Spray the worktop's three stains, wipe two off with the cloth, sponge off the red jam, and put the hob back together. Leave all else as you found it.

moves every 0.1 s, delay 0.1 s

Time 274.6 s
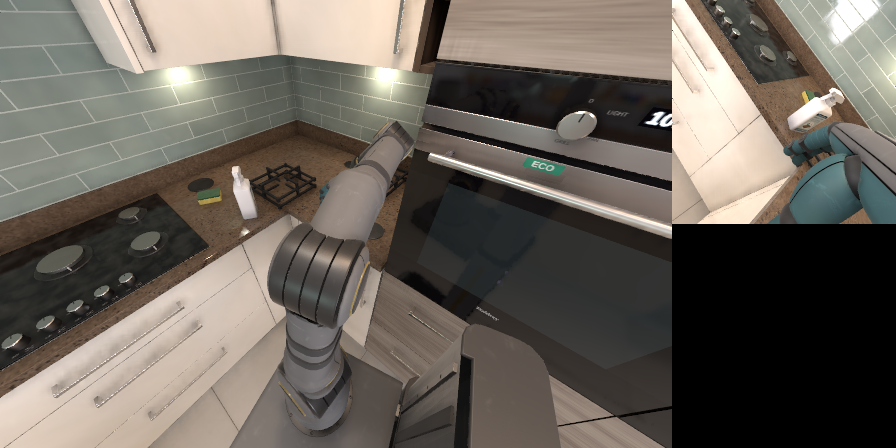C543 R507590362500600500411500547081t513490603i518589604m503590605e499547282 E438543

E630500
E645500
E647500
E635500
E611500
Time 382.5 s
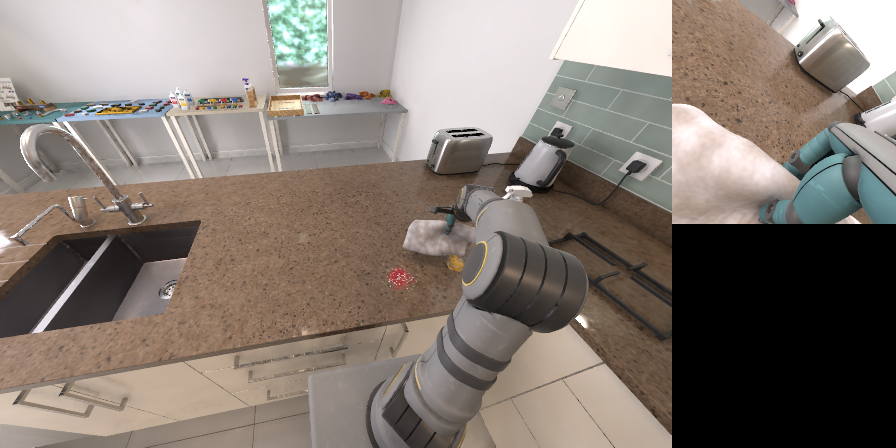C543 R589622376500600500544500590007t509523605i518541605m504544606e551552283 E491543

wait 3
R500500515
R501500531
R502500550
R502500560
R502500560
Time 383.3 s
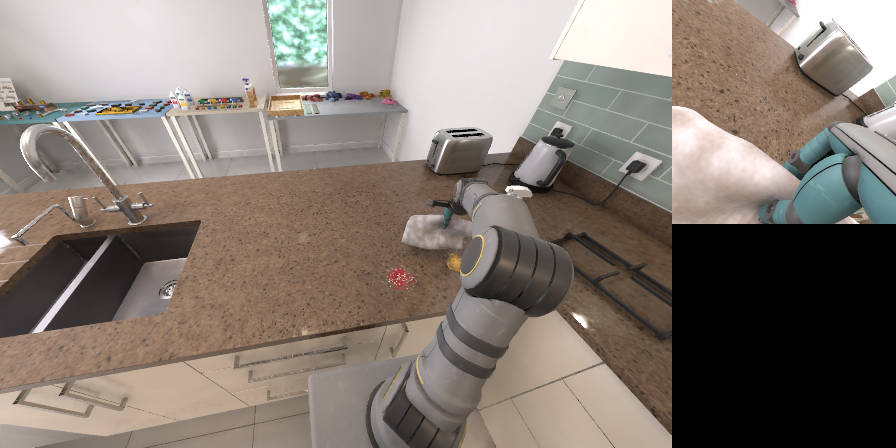C543 R589622388500600500544500590007t509523605i518541605m504544606e555556292 E491543

R501501551
R501500535e510523527
hold
hold
hold
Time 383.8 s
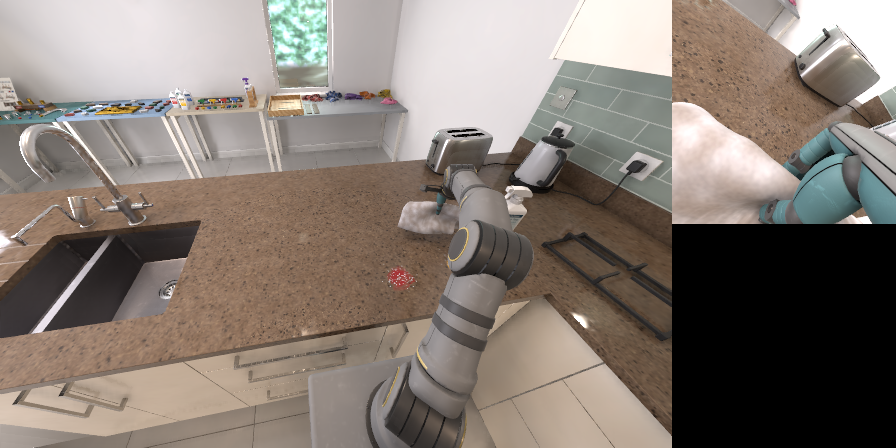C543 R590622401500600500544500590007t509523605i518541605m504544606e558564302 E491543

hold
hold
hold
hold
hold
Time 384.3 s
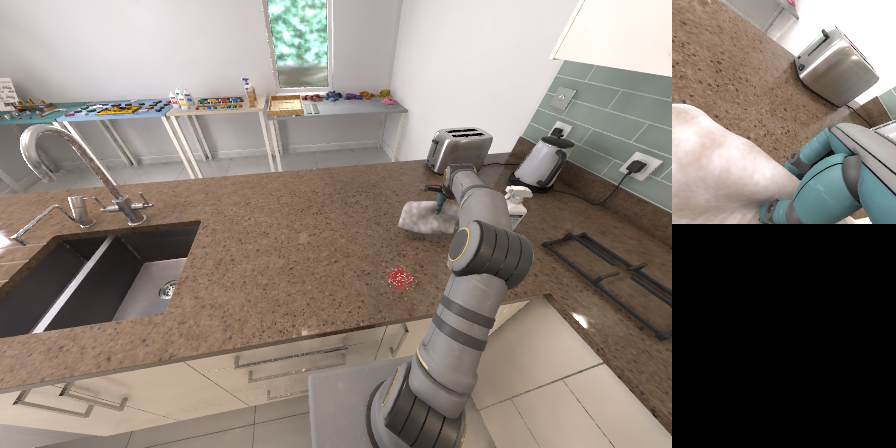C543 R590622402500600500544500590007t509523605i518541605m504544606e558565302 E491543

hold
hold
R500500500
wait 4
R500515500
R500531500
R500548500
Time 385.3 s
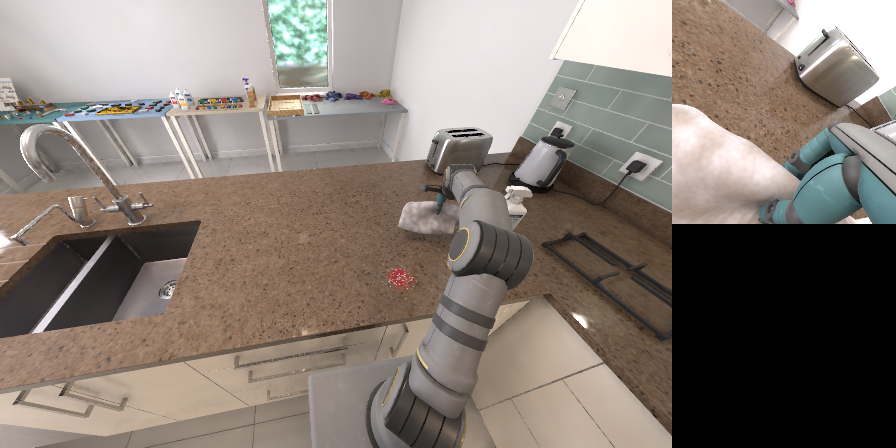C543 R590623402500600500544500590007t509523605i518541605m504544606e558565302 E491543

R500555500
R500553500
R498546500
R490533498
R479522496
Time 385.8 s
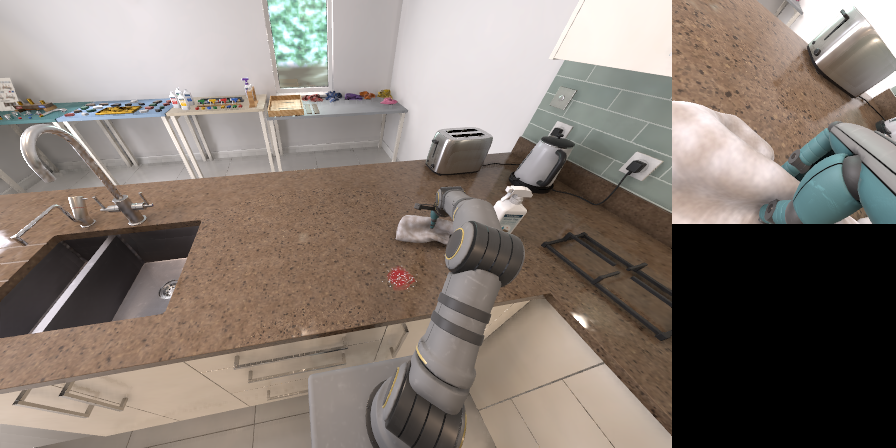C543 R590641402500600500544500590007t509523605i518541605m504544606e559569306 E491543

R467513494
R457509493
R452506492
R449505491
R449504491
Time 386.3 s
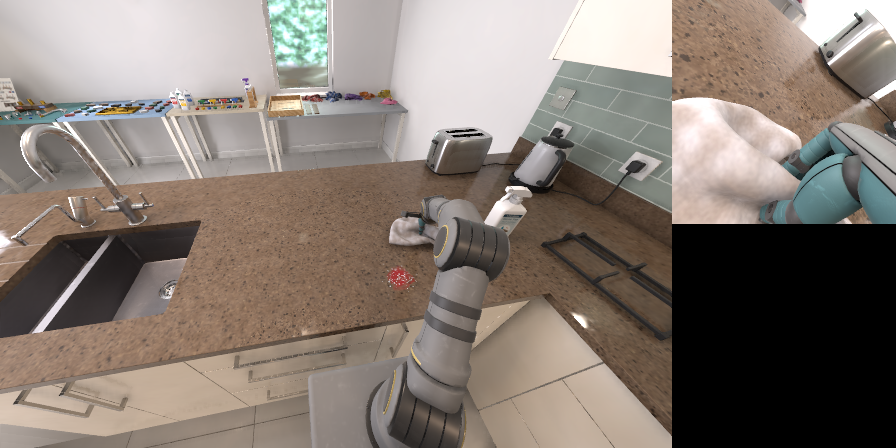C543 R579646400500600501544499590007t509523605i518541605m504544606e552566307 E491543

R451504492
R464504499
R481505507
R505504511
R525504512
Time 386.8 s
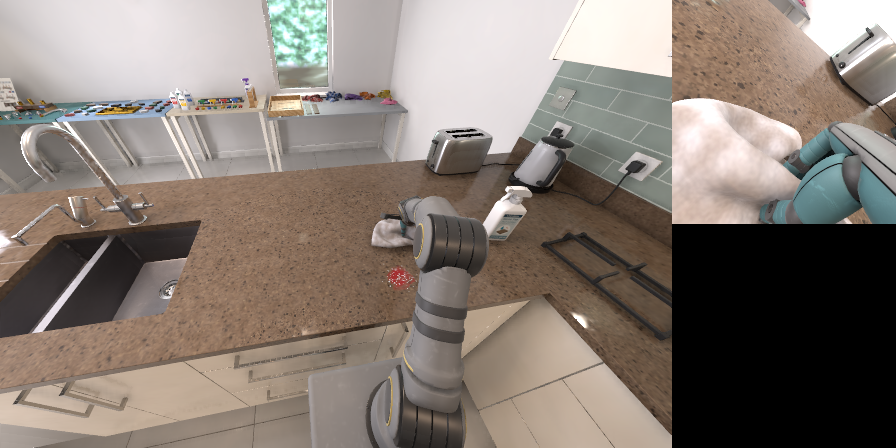C543 R564646398500600500544499590007t509523605i518541605m504544606e543562305 E491543

R540504511
R549504510
R552504509
R552504509
R543504514
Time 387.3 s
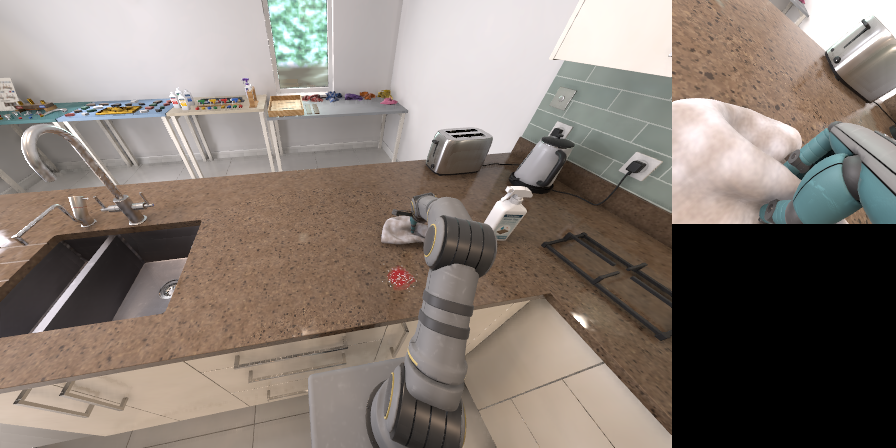C543 R576646402500600500544500590007t509523605i518541605m504544606e551567308 E491543

R530504518
R506504514
R482504506
R463504499
R452504495e477485496
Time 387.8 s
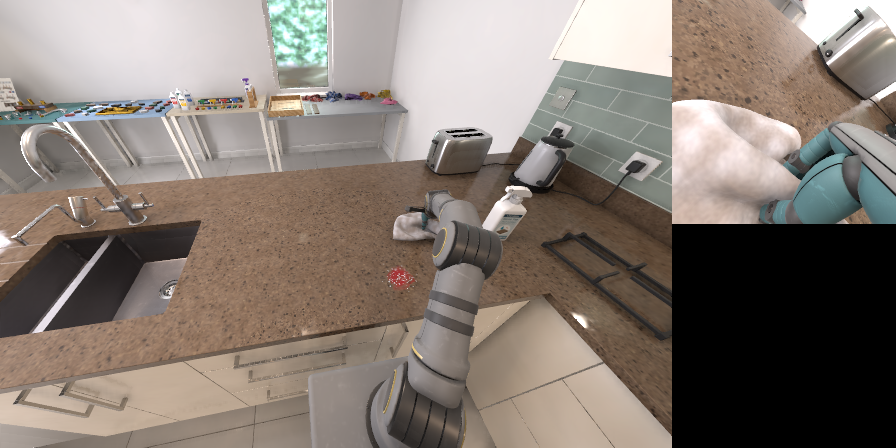C543 R583646407500600500544500590007t509523605i518541605m504544606e554571311 E491543

R449504492
R449504492
R450504495
R456504499
R479504505
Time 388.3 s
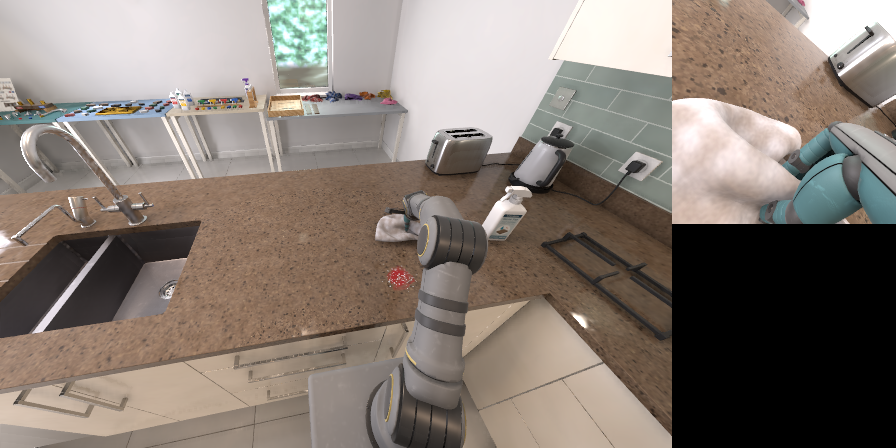C543 R567646405500600500544499590007t509523605i518541605m504544606e547567310 E491543

R505504509
R529504511
R543504511
R550504510
R552504509
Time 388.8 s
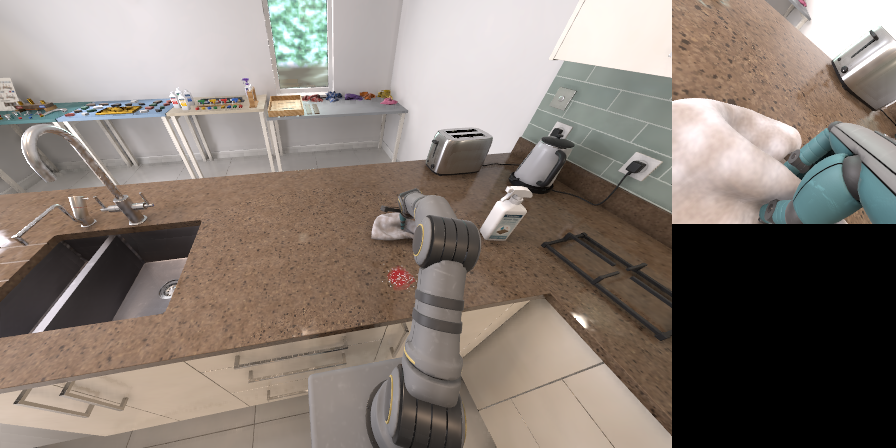C543 R567646407500600500544500590007t509523605i518541605m504544606e547569311 E491543

R553503509
R551499508
R540481506
R526460503
R514440497
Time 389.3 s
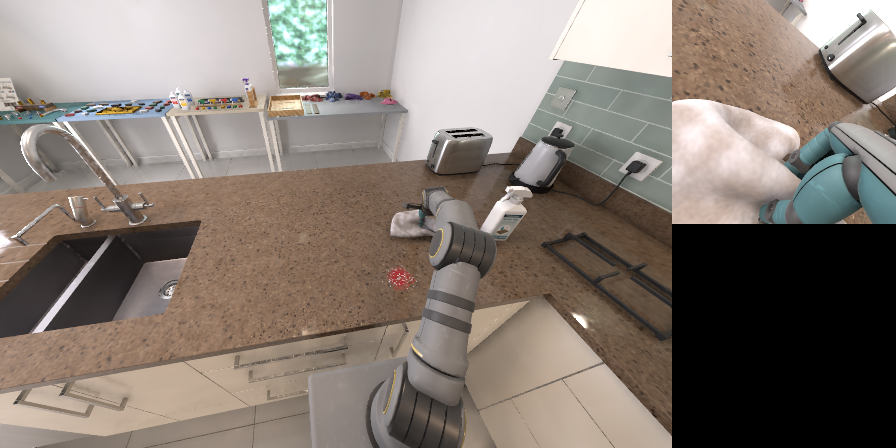C543 R585645410500600500544500590007t509523605i518541605m504544606e557576313 E491543

R509432488
R511443470i497478487
R516460452
R520479437
R522490430
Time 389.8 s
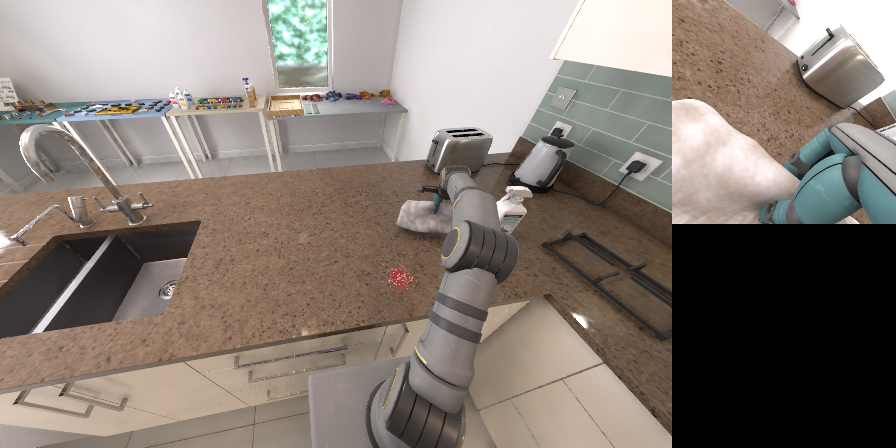C543 R591625404500600500544500590007t509523605i518541605m504544606e558567305 E491543

R523496427
R523499428
R521500434
R517501445
R511500463
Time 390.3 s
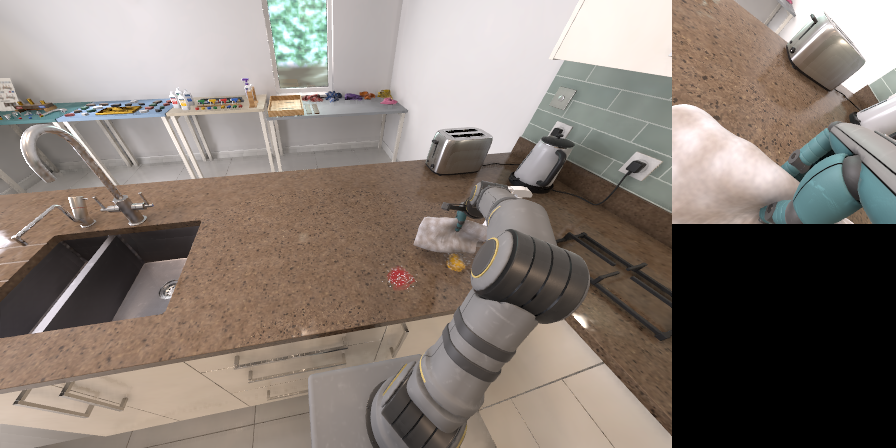C543 R599622378500600501544499590007t509523605i518541605m504544606e556554285 E491543

hold
hold
hold
hold
hold
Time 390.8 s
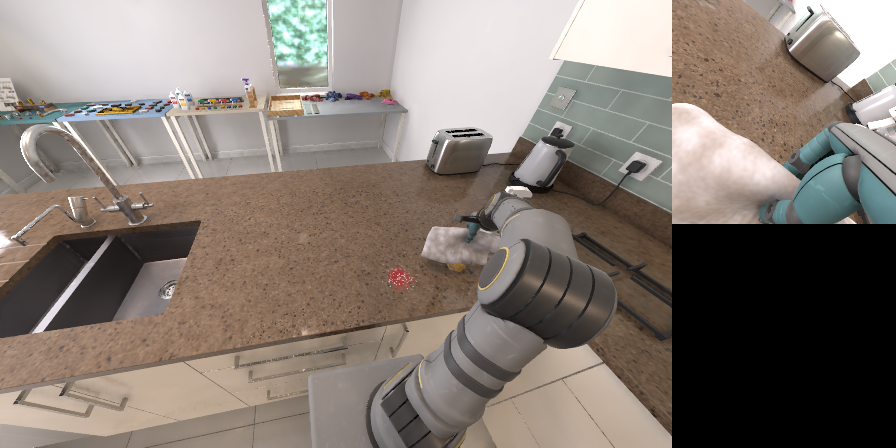C543 R602622368500600500544500590007t509523605i518541605m504544606e554552280 E491543

hold
hold
hold
R501500506500507501500
R502500511500514501500
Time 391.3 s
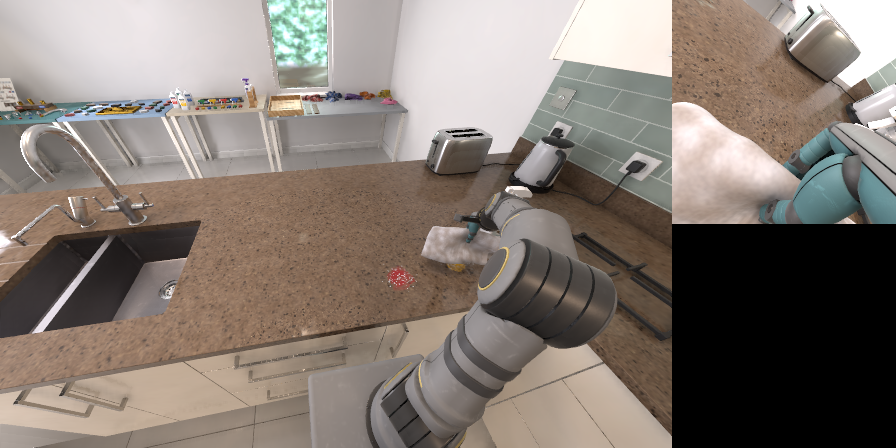C543 R602622368500600500544500590007t509523605i518541605m504544606e554552280 E491543

R503500516500520500500
R503500519500523500500
R503500519500524499500
R503500519500524499500e499508521
R503499519500524499500e499509522
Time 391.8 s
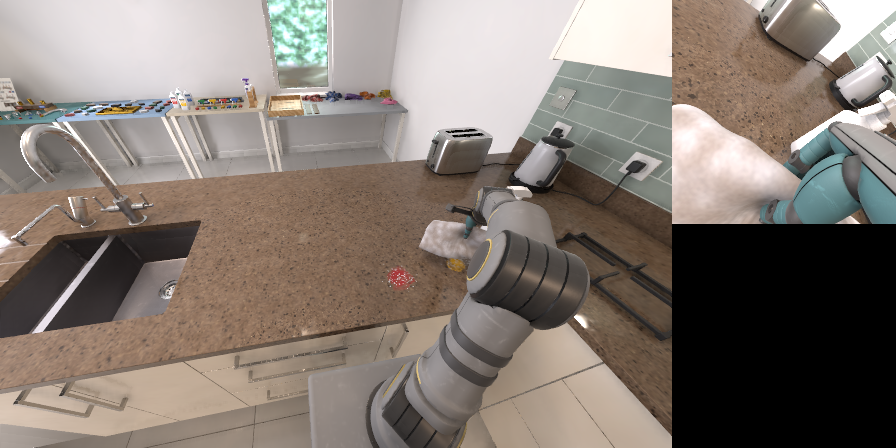C543 R603622373499600500563501578007t508523605i518540605m504544606e553553285 E491543

R504499519500525499500
R504499519500524499500
R503499518500523500500t509538483
R502499513501517500500
R501500508
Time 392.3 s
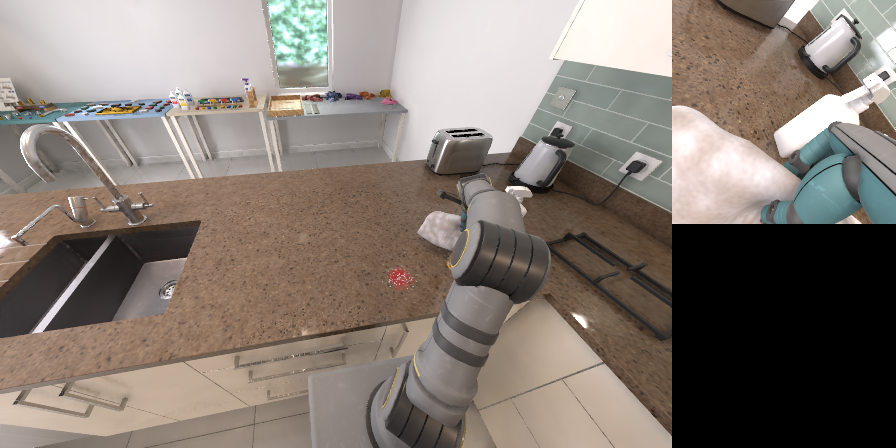C543 R604622380500600500584500554007t508523605i518540605m504544606e553557294 E491543

Rm501485492
R500500501500501499500
hold
Ri496477487
Rt510538482
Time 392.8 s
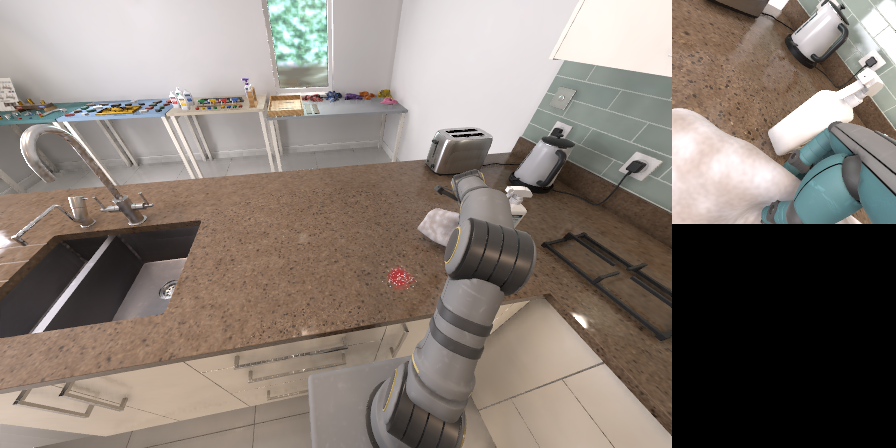C543 R605622382500600500588500547007t507523605i518540605m502544606e552559297 E491543

Rt510539482
Rm502485492
hold
hold
Rm501484491
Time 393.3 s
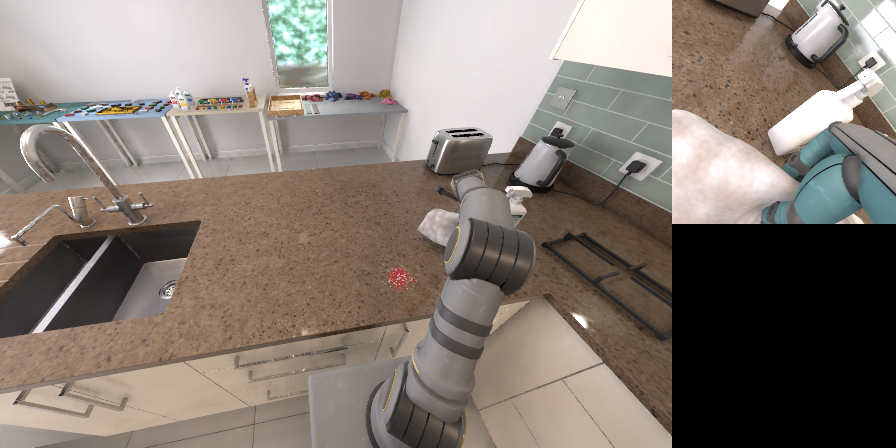C543 R605622382500600500588500547006t507523605i518539604m504544607e552558297 E491543

hold
hold
Rt510540482
R500503500
R500517500500500501500
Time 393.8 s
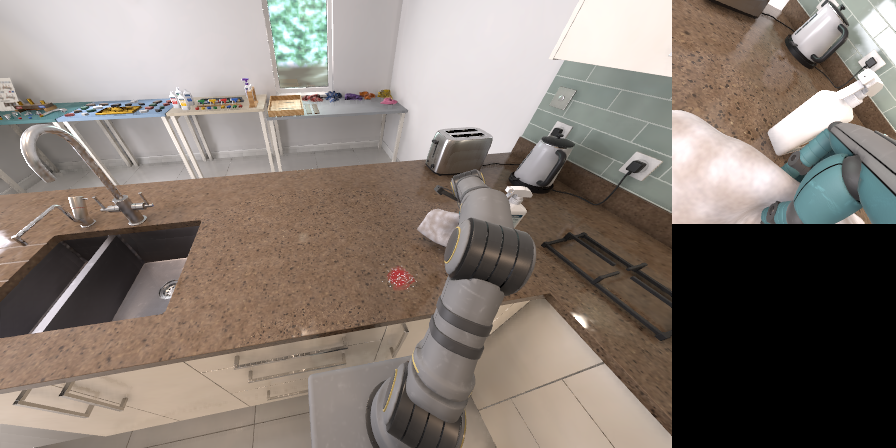C543 R605622382500600500588500547006t506523605i518539604m502544607e552558297 E491543

R500533500
R500548501
R500554501
R499552500
R500545497
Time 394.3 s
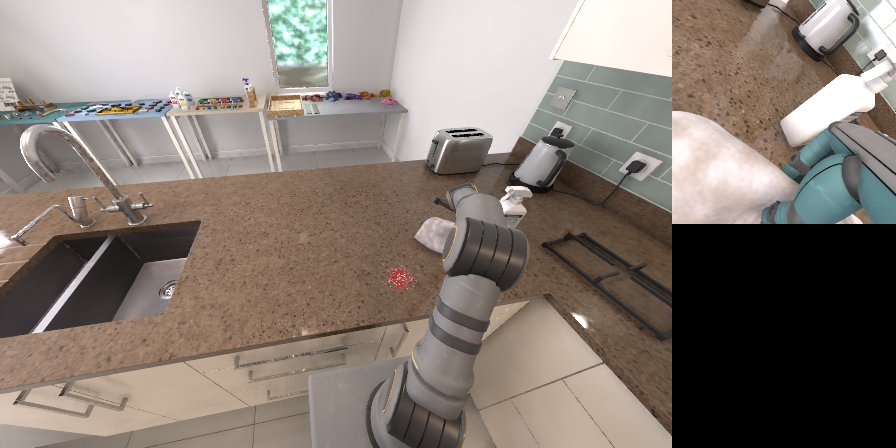C543 R605636382499600500588501547006t506523605i518539604m502544607e553562301 E491543

R502532488
R504521478
R506513465
R508510455
R509507450
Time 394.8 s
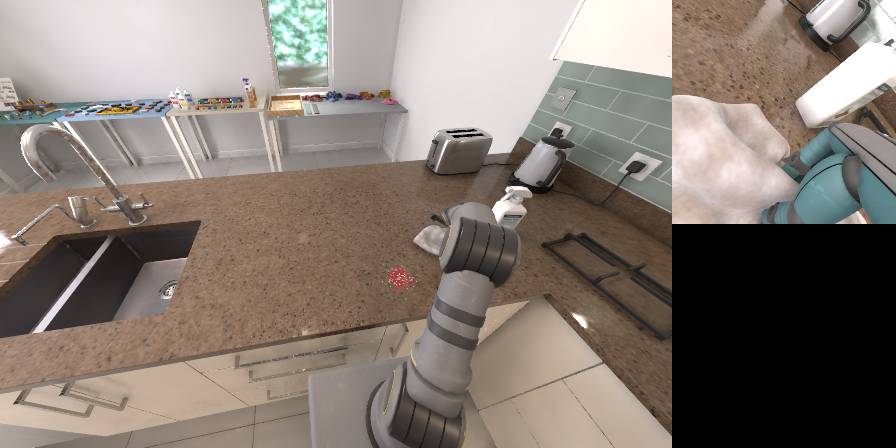C543 R605645378500600501588500547006t506523605i518539604m502544606e553561301 E491543

R508506448
R504506449
R500506457
R494506482
R491506509
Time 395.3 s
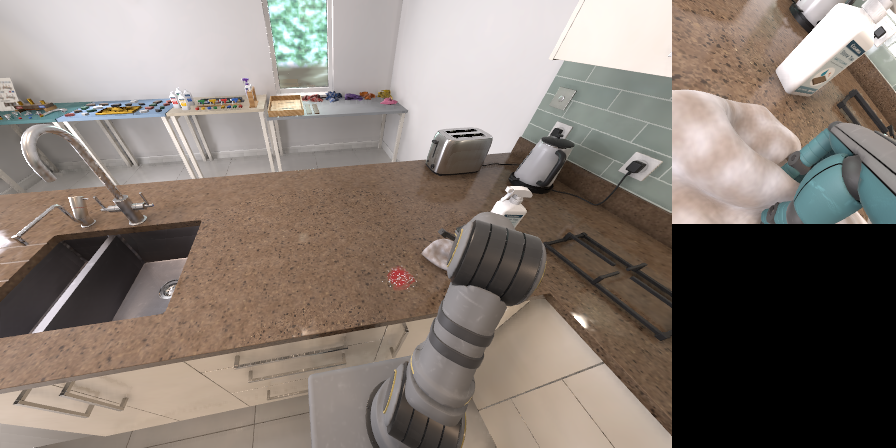C543 R608646360500600501588499547006t506523605i518539604m502544606e550555291 E491543

R489506532e504511518
R488506545e507515525
R489505551e508519528
R489505551
R484505543
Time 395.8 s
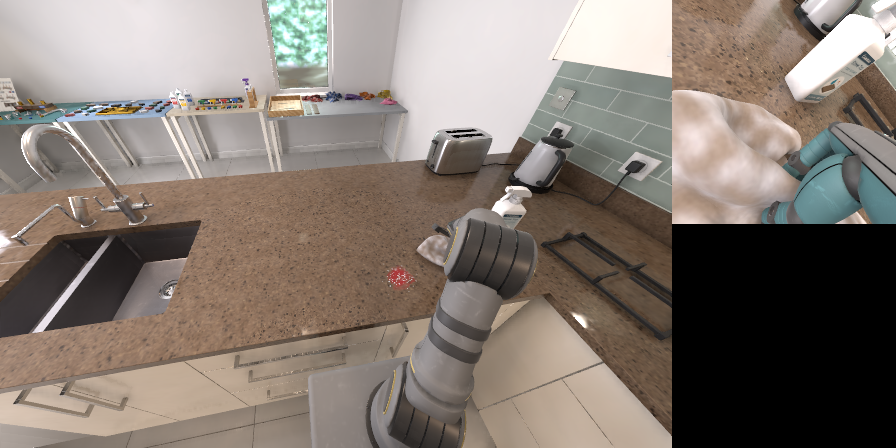C543 R604646369500600500588500547006t506523605i518539604m502544606e551557296 E491543

R481505529
R485505503
R494505480
R501505462
R506505452
